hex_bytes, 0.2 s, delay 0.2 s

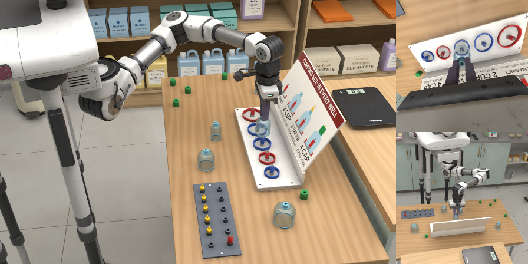R 191 852 1187, 0 100 0, -9 0 100, 15. Base. Camera 991, -1 61 79, 100 2 0

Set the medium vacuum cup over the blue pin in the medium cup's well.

8027F9803800800800E71800800800
